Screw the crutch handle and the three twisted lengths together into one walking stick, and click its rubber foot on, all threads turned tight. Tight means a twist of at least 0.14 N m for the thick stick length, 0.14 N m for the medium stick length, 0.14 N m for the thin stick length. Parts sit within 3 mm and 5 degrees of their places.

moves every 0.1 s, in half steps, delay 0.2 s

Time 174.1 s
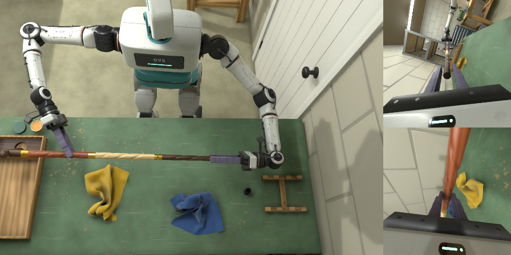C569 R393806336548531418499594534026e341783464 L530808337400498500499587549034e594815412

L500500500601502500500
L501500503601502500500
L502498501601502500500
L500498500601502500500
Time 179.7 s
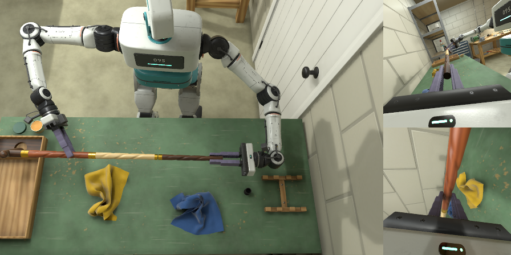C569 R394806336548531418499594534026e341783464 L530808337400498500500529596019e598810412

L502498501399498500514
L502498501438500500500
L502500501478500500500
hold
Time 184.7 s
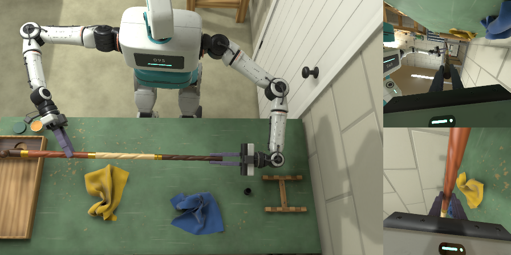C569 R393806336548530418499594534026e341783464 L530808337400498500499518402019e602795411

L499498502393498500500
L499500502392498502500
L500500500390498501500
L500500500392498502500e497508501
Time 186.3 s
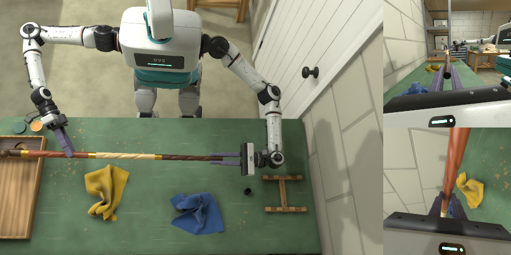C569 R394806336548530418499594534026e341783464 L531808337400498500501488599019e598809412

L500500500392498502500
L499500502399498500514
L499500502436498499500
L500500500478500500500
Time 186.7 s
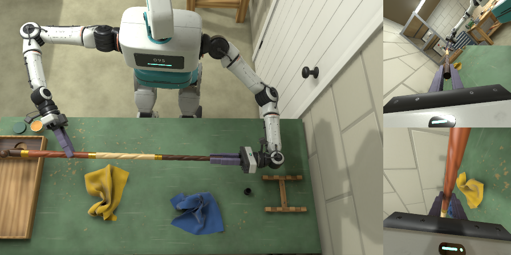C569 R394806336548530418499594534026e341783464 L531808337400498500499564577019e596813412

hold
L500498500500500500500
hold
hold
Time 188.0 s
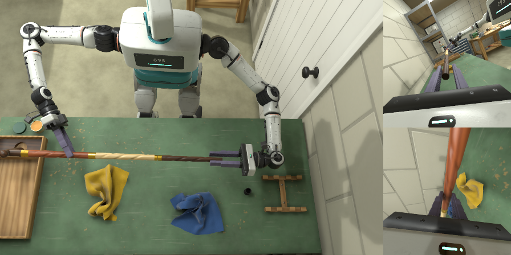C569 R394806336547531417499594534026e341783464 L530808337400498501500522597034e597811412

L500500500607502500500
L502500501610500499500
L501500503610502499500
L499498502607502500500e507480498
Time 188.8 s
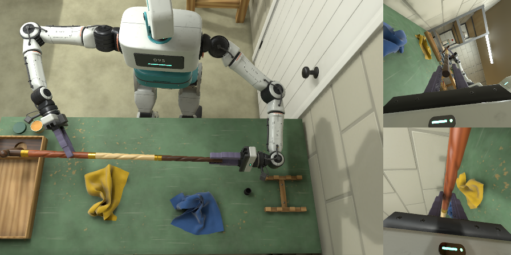C569 R394806336547530417499594534026e341783464 L530808337400498501502401514034e600803412

L502498501608502498500
L500500500608502498500
L500500500607502500500e503480497
L500500500607502500500
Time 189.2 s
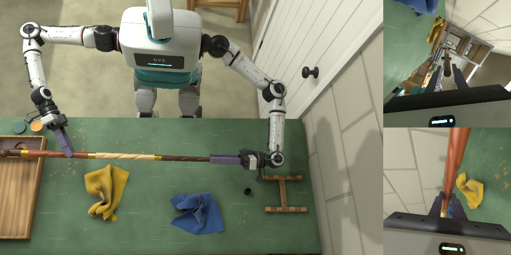C569 R394806336547531417499594534026e341783464 L530808337400498501501417445034e601800412

L502500501608502498500
L501500503608502498500
L499500502608502498500
L500500500609502501500
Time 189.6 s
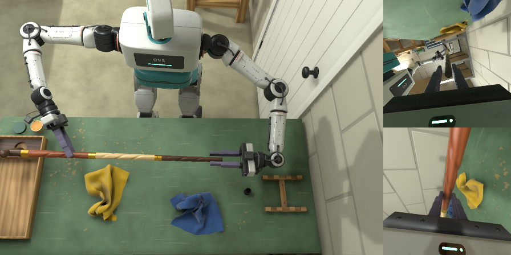C569 R394806336547531417499594534026e341783464 L530808337400498501500484401034e602796411

L500500500609502501500
L500500500608502498500
L500498500608502498493
L499498502607502500500
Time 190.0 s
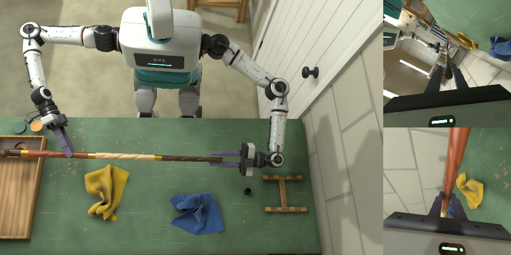C569 R394806336547531417499594534026e341783464 L530808337400498500498570428034e602794411

L501500503601502500480e500482494
L502500501562502500500
L500498500513500501500
L500500500455500500500
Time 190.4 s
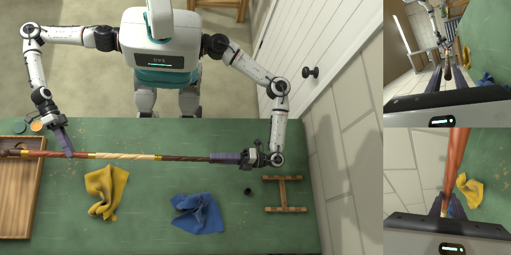C569 R394806336547531417499594534026e341783464 L530808337400498500498600490034e602791410

L500500500412498501500
L499502502395498501500
L499500502390498501500
L499498502390498501500
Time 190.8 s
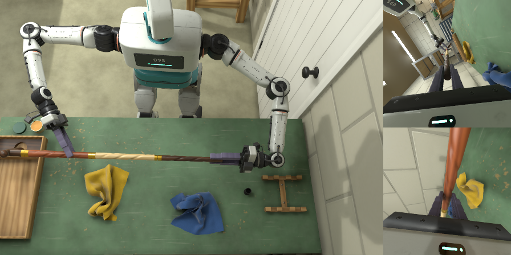C569 R394806336548530417500594534026e341783464 L531808337400498500498590456019e602792410

L500498500393498500500
L498500499393498500500
L497500501390498501500
L499500502390498501500e499508502
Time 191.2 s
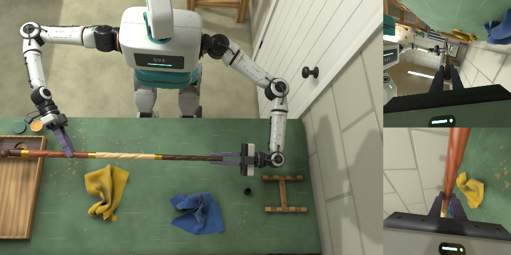C569 R394806336548530418500594534026e341783464 L531808337400498501499529404019e602795411

L499500502392498502500
L497500501393498500500
L497498501391498499500
L499500502390498501500
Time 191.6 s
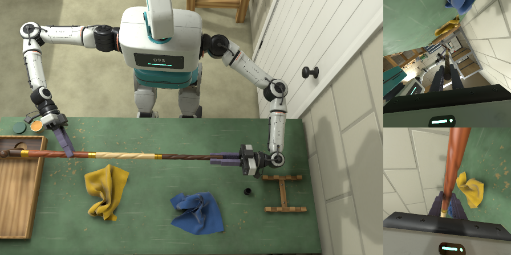C569 R394806337548530418500594534026e341783464 L531808337400498501501449414019e601798411

L499500502392498502500
L499500502392498502500
L497498501390498501500e497510501
L497500501392498502500
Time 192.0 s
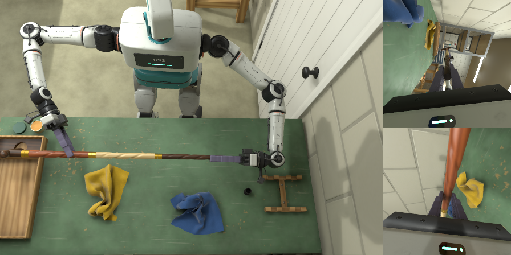C569 R394806337548530418499594534026e341783464 L531808337400498500502402480019e601801412

L499500502393498500500
L499500502392498502500
L500500500390498501500
L498500499391498499500
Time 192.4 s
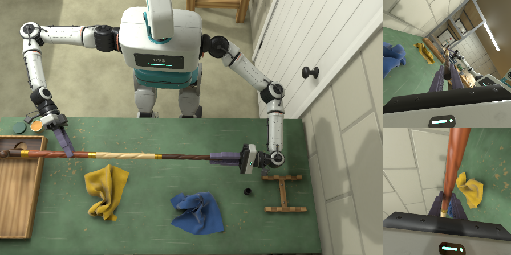C569 R394806336548531418499594534026e341783464 L531808337400498500502413550019e600804412

L500500500393498500500
L499500502392498502500e494514500
L499500502390498501500
L500500500390498501500
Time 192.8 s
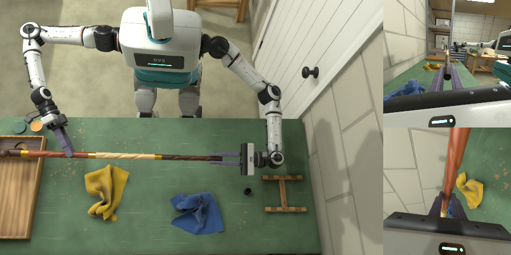C569 R394806336548531418499594534026e341783464 L530808337400498500501478598019e598809412

L500500500393498500500
L500500500393498500500
L502500501399498500514
L502500501437500502500
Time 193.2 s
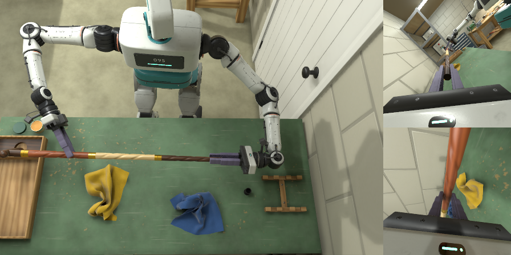C569 R394806336547531417499594534026e341783464 L530808337400498500499565576019e596812412

L500500500478500500500
hold
L501498503500500500500
hold
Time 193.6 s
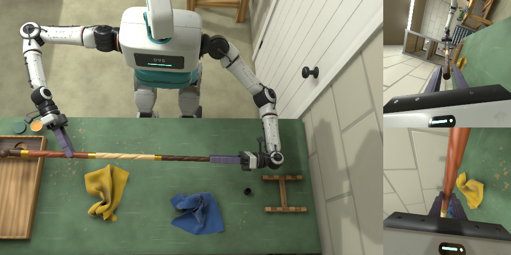C569 R394806336547530417499594534026e341783464 L530808337400498501498589546033e594815412

hold
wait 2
L500500500543500499500
L500500500586502499500
L500498500599502499500e513478501
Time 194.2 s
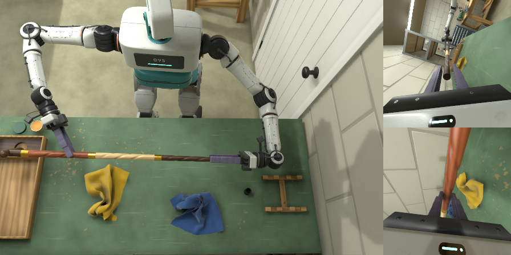C569 R394806336547531417499594534026e341783464 L530808337400498501498589546033e594815412

L500500500601502500500
L502500501601502500500
L502500501601502500500
L500498500601502500500
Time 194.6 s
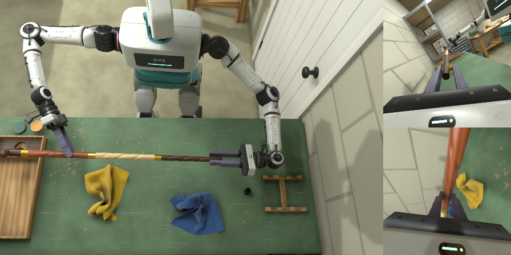C569 R394806336547530417499594534026e341783464 L530808337400498501500538593033e597811412

L500500500601502500500
L502500501601500498500e512478502
L502500501601502498500
L499498502601502500500
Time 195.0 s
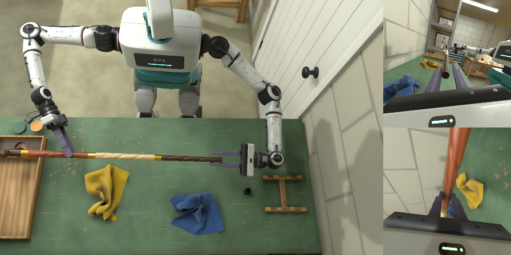C569 R394806336547531417499594534026e341783464 L530808337400498501502454589033e598808412

L500500500601502500500
L500500500601502500500
L500500500601502500500
L499500502601502498500
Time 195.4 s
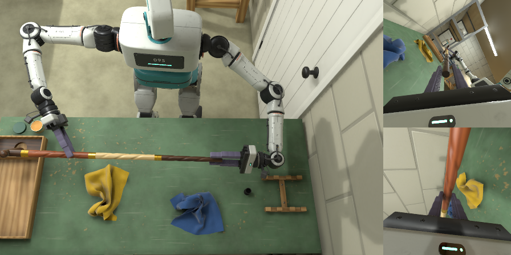C569 R394806336547531417499594534026e341783464 L530808337400498501502405531033e600804412

L502500501600502497500
L502500501599502499500e506478500
L500500500601502500500
L499498502601502498500
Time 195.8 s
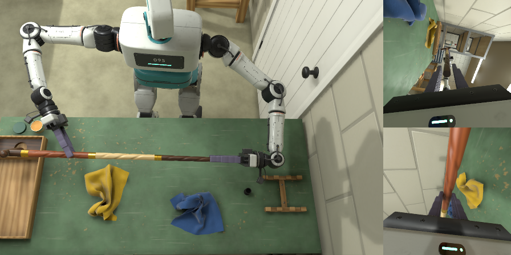C569 R394806336547531417499594534026e341783464 L530808337400498501501406465033e601801412

L499500502601502498500
L502500501601502500500
L500500500601502500500
L500498500601502500500
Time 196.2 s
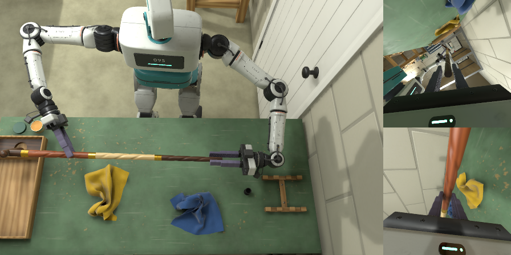C569 R394806336547530417499594534026e341783464 L530808337400498501500467406033e602797411

L500500500601502500500
L500500500601502498500
L500500500601502498500
L501498503601502500500
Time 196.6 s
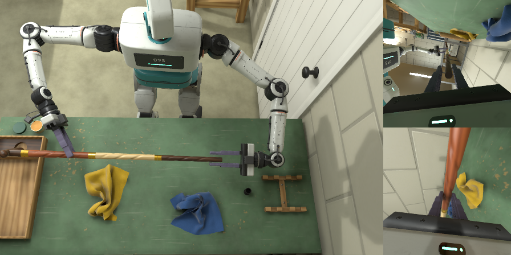C569 R394806336547531417499594534026e341783464 L530808337400498500499542409033e602795411

L501498503601502500493e501482496
L500500500601502500500
L500500500592502499480
L500500500558502501500
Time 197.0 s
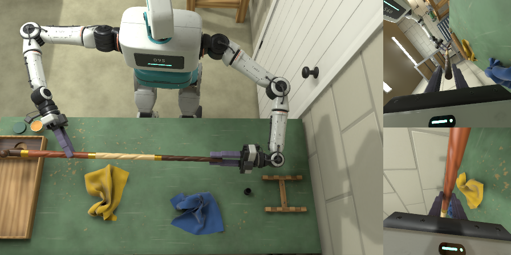C569 R394806336547531417499594534026e341783464 L530808337400498500498590456033e602792410

L500500500513500501500
L499500502457500501500
L501500503412498501500
L499500502393498500500
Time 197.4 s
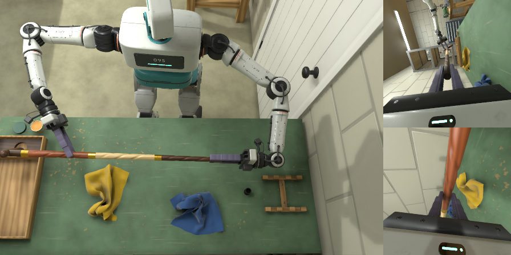C569 R394806336548530417500594534026e341783464 L530808337400498500498600493020e602790410

L500500500390498501500
L500500500390498501500
L500498500393498500500e499506502
L499498502393498500500
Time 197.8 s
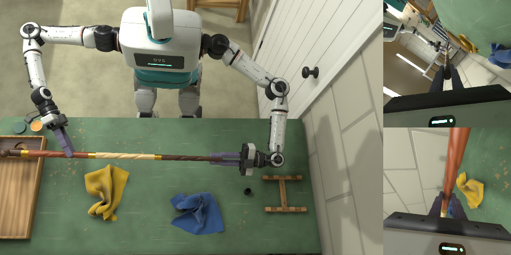C569 R394806336548530418500594534026e341783464 L530808337400498500498564423019e602794411

L499500502390498501500
L499502502390498501500
L500500500393498500500
L500498500393498500500
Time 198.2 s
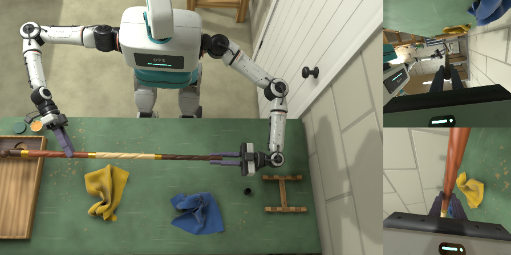C569 R394806336548530418500594534026e341783464 L531808337400498500500487401019e602796411

L499500502390498501500
L499500502390498501500e499510502
L499500502393498500500
L500498500391498499500
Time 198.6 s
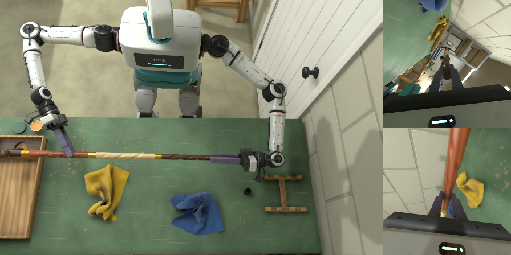C569 R394806336548530418499594534026e341783464 L531808337400498501501425434019e601800412

L499500502397498499500
L499502502436500499500
hold
L500500500
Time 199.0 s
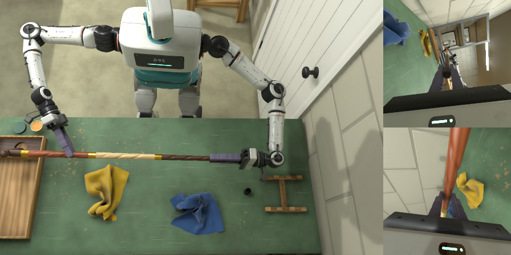C569 R394806336548530418499594534026e341783464 L530808337400498500502401514020e601802412

L500500500498500499500
hold
hold
L500498500455500500500
L500498500418498501500
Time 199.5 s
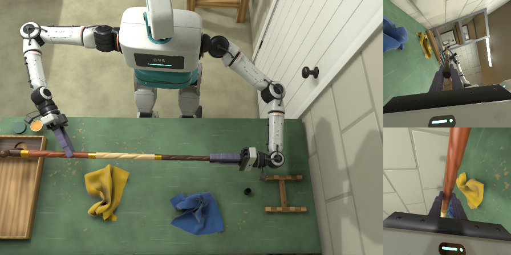C569 R394806336548530417499594534026e341783464 L530808337400498501502402518019e600803412

L500500500440498501500
hold
L499498502496500500500
hold
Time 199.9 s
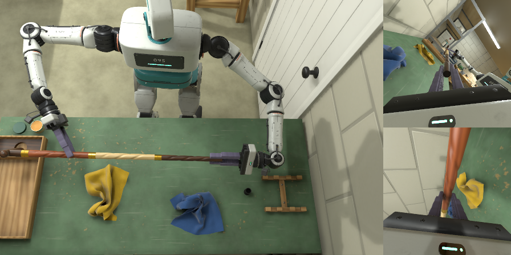C569 R394806336548530417500594534026e341783464 L530808337400498500502415553020e600805412

hold
L500500500498500499490
L500500500492500499500
L500500500453500499500
L500500500421498500500e496508499
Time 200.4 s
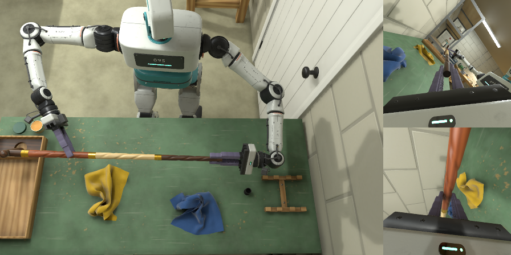C569 R394806336548530417500594534026e341783464 L530808337400498500502416555019e600805412

L500500500440498501500
hold
L499500502496500500500
R500496500501500498500
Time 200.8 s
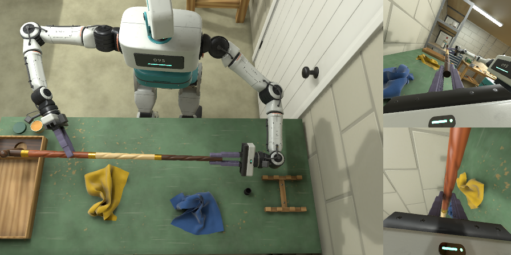C569 R394806336548530417500594534026e341783465 L530808337400498500501444583020e599806412

hold
hold
L502500501
hold
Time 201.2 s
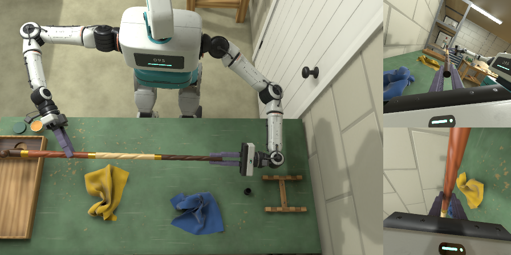C569 R394806336548530418500594534026e341783464 L530808337400498500501445584019e599806412

hold
L500500500498500499510
L500500500498500499504
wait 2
L504500501500500500523
L515500501
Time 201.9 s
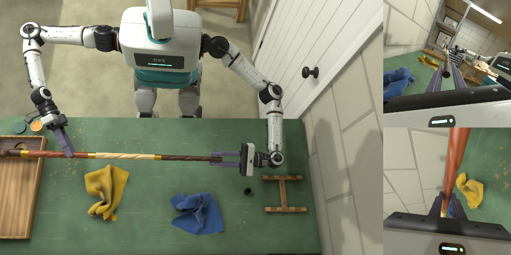C569 R393806336548531418499594535026e341783464 L530808337400498500501445584029e599806412

L530500501500500500531
R499496502 L551500500
R495496502 L569502498501498498500
R489496502 L567504493502494494500
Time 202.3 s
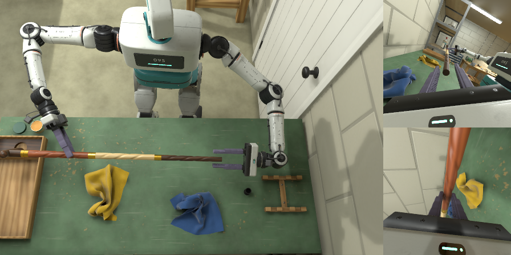C569 R393806336548531418499594535026e341783464 L535808337400498500501445584054e599806412

R485496501497500497500 L553506486502488490500
R486498503498500499500 L527510478503480486500
R492500505499500502500 L507514475505474482500
R510506512500496506500 L497514473505472481500
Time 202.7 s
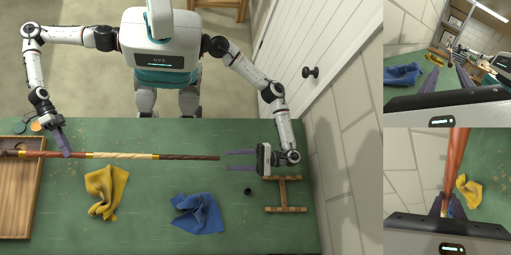C569 R391806336548530418499594534026e341783465 L548809335400504493492444583054e601804413

R532514517498492512500 L496514471506470479500
R548518520498488516500 L501518470506470479500
R552518522499488515500 L504520474506470479500
R541514516498492510500 L507520477506470479500
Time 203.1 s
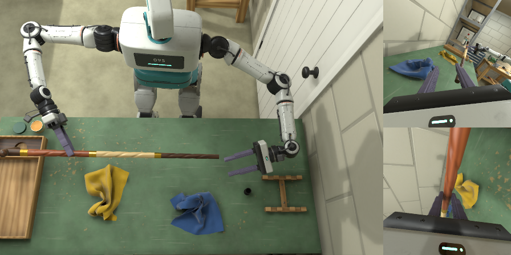C569 R393808338548534419491594534026e341783466 L548812329405517475470444577054e607799421

R526506510499494504500 L510520478505470481500
R515500506 L515522478505472481500
L516526480506472479500
L517524483506470479500
